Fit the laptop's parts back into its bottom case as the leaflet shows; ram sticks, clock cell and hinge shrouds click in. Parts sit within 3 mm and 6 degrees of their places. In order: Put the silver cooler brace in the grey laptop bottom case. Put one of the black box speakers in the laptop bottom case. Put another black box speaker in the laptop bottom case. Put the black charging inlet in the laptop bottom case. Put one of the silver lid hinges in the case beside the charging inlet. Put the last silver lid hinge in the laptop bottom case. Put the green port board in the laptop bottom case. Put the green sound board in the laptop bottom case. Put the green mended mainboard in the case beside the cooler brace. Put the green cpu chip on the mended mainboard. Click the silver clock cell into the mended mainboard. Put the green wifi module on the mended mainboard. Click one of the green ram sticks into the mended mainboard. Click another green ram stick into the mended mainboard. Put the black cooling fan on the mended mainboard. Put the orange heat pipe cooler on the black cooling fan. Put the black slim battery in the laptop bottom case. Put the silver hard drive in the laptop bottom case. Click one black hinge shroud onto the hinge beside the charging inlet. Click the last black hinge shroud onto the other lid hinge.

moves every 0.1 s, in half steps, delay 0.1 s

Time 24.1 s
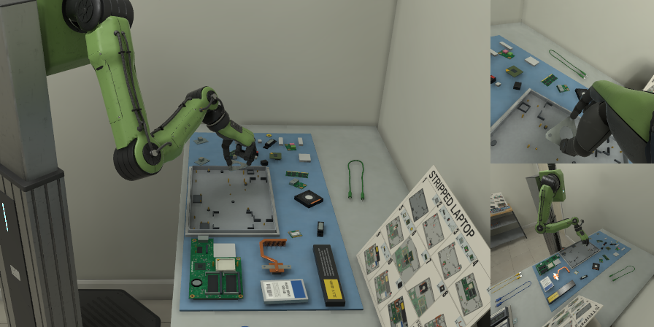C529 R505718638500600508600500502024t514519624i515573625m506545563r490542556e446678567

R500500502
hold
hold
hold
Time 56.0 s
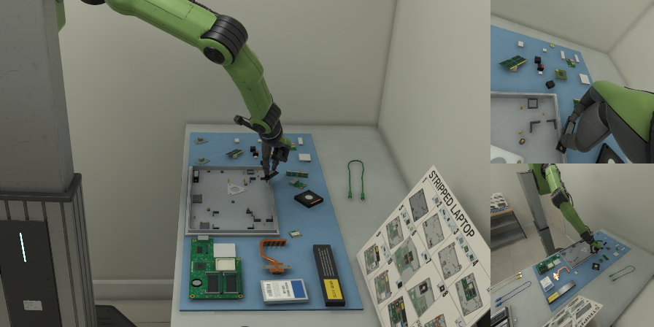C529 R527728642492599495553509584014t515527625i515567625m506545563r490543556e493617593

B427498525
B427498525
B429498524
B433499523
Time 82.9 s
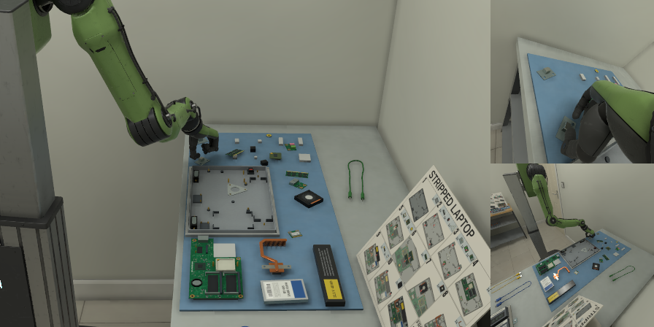C529 R476740680499600501565500576009t518530607i518564608m506544574r490540566e449668591

R500508500500498500500
hold
R500500500500500500500
hold
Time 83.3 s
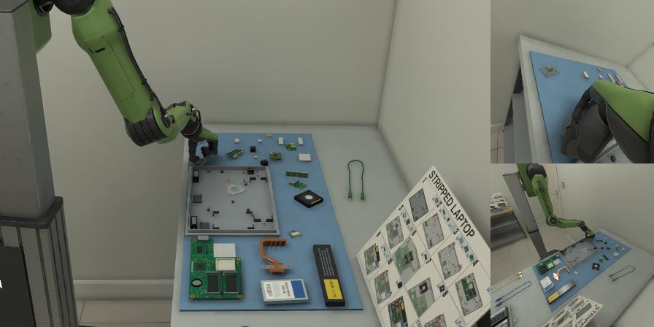C529 R476741680499600501565500576009t518530607i518564608m506544574r490540566e449668592

Rt499504499i500496500
Rt499505499i500495500
Ri500495500
Ri500495500
Rt500501500i500495500
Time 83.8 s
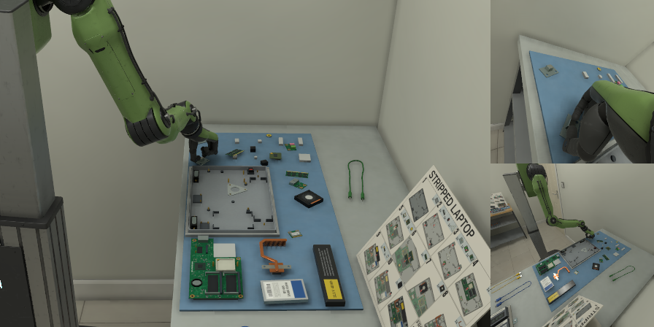C529 R476741680499600501565500576003t517534606i518560608m506544574r490540566e449668592

Rt500499499i500498499
Rt501502498i501497497m500500497r500500497
hold
R498498500t501505498i501496498m500500497r500500497
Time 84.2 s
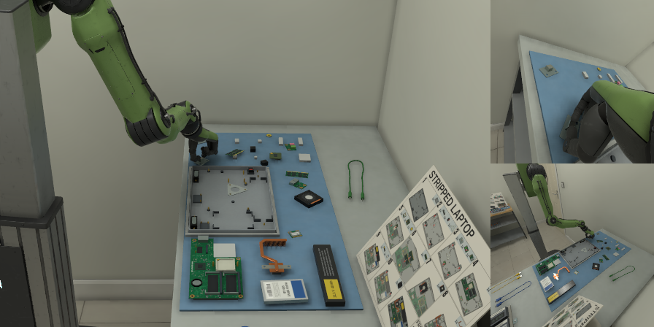C529 R476741680499600501565500576003t517533606i518558608m507544572r490540564e449668592

R498494500t500504499m500500497r500500497
R500488500m500500497r500500497
R500482500498500498500t500504498m500500497r500500497
R500476500
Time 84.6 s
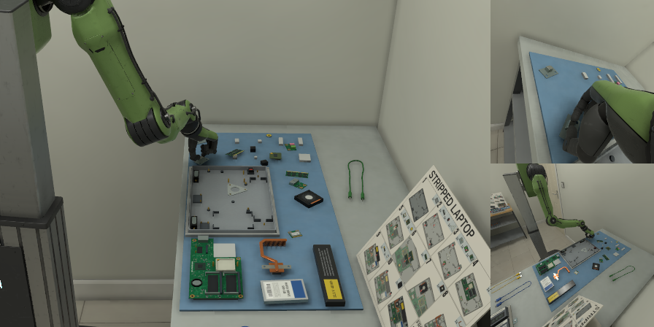C529 R476740680499600501565500576003t517533607i519558608m507544569r490540561e450668591

R498472502m500500497r500501498
R498472500500500498500
R500482500
Rm500501499r500501499
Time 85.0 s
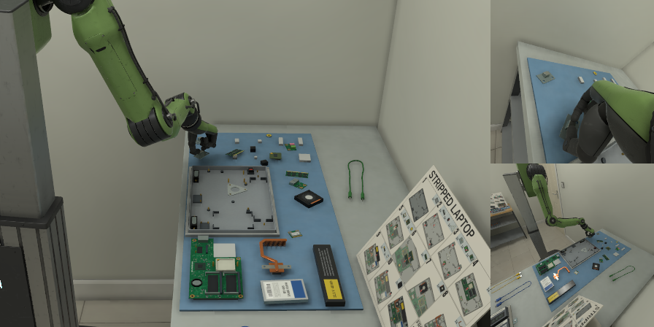C529 R476735680500600500565500576003t517533607i519558608m507544566r490541558e451667590

hold
hold
B503500495
B511500482
R500500500 B522499466
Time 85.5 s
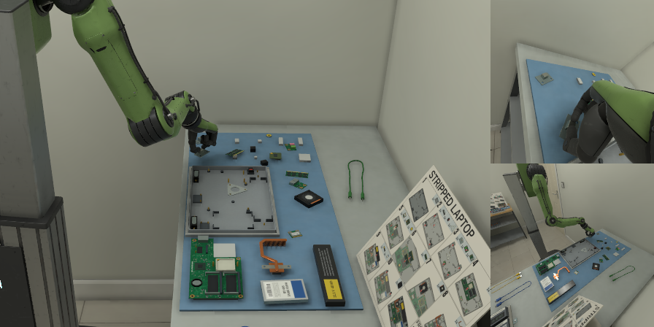C529 R477734679501600500566499575003t517533607i519558608m507545565r490542558e451667589

R502502502 B532499454
R502502504498502500500 B537499449
R502502502 B539499445
B535499447
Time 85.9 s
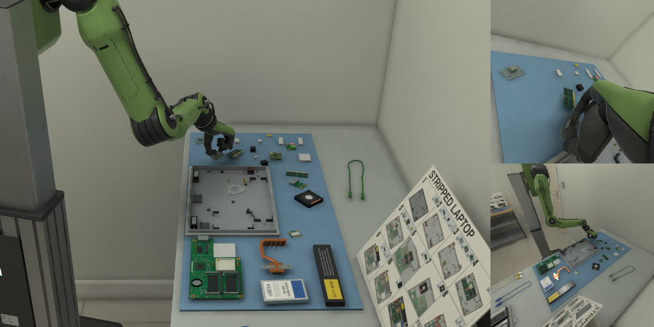C529 R494734675501600499577500563003t517533607i519558608m507545565r490542558e454667590

B528500458
B518500474
R498496500 B507500490
R496496502
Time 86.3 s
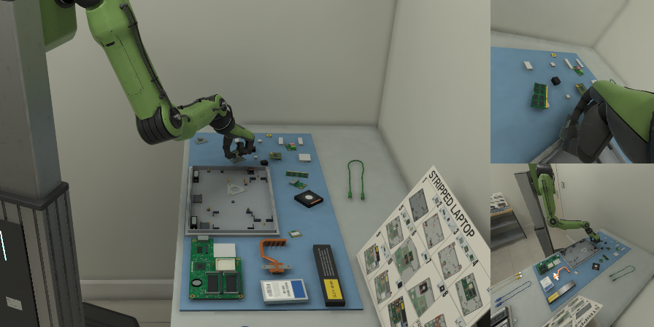C529 R505734671500600499584500555003t517533607i519558608m507545565r490542558e456667591

hold
hold
hold
R502502502500500500500
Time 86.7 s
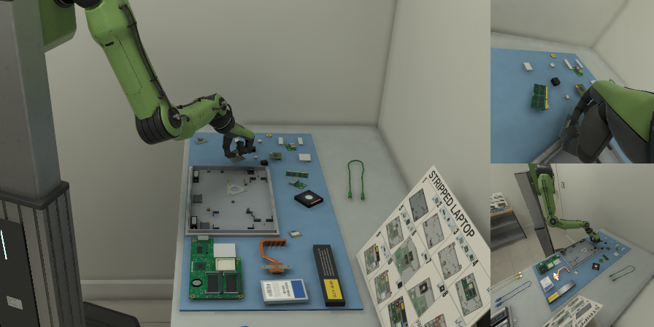C529 R504734671500600499584500555003t517533607i519558608m507545565r490542558e456667591

hold
hold
R506496496500510504500
R514494495502524506500
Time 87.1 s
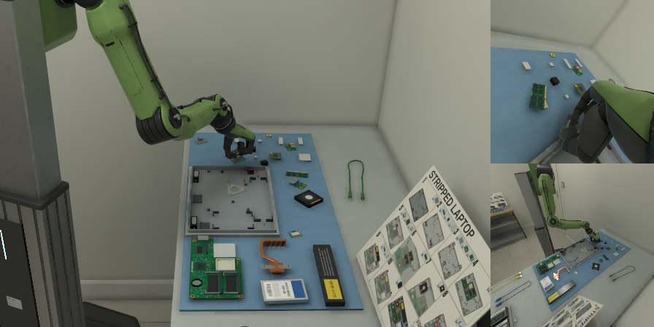C529 R504734671500600499584500555003t517533607i519558608m507545565r490542558e456667591

R522492493502534510500
R524492491502542510500
R527490489502546510500
R525490489500548510500
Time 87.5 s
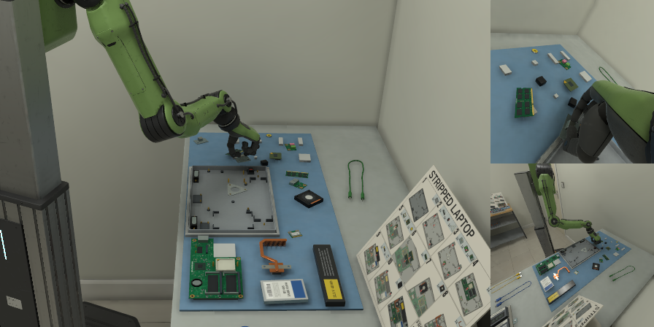C529 R509732669493600502595506530003t517533607i519558608m507545565r490542558e459666595

R524492491500548510500
R522492491500546508500
R520492491500546508500
R518494491498548508500
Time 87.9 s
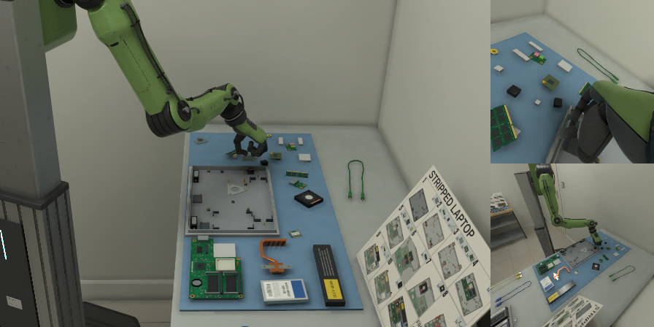C529 R513731668488599505599512500003t517533607i519558608m507545565r490542558e461666599

R516494491498548506500
R516494491498548506500
R514496491496548504500
R512496491496548504500
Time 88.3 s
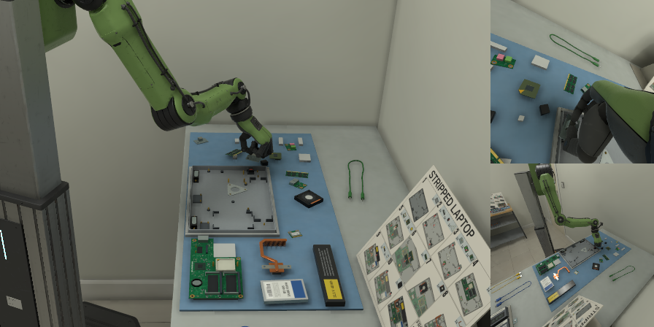C529 R516730666486599508592516465003t517533607i519558608m507545565r490542558e464665607

R510496492496548502500
R510494492496548502500t501505497i500497499
R508494492496548502500
R506494492494546500500
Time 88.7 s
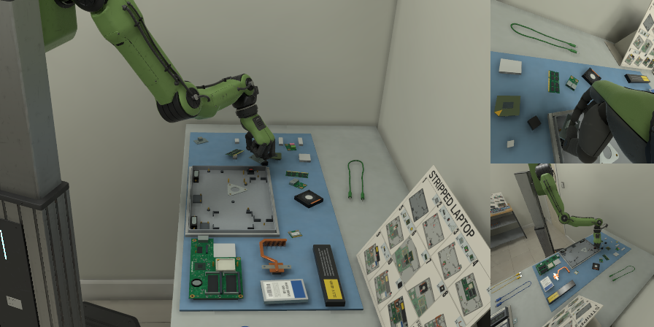C529 R519729665487599511574517435003t517534606i519558608m507545565r490542558e466663615

R506494492494546500500
R506494492494548498500
R504492492494548496500
R502492492492548496500
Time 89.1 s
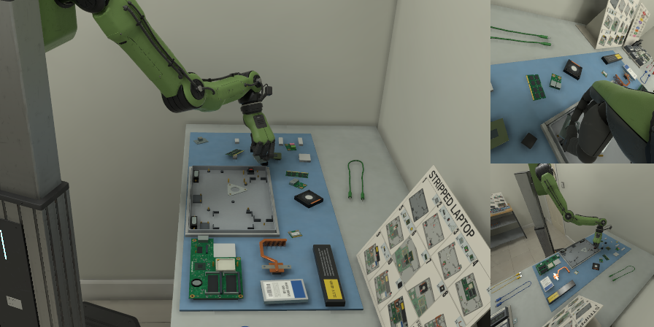C529 R521728664491599511547514413003t518534606i518559609m507545565r490542558e468660623

R502490492492546494500
R502490494492542494500
R500492494492534494500
R498492496494526496500t500503499i501495498
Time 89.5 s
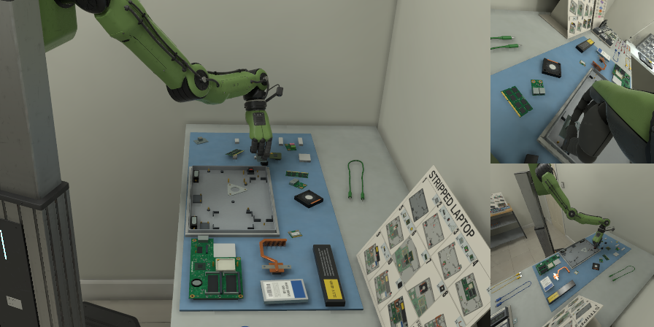C529 R522726662500600507513507401003t518534606i518559609m507545565r490542558e471656632

R498496498496514498500
hold
hold
R500498500500500500500
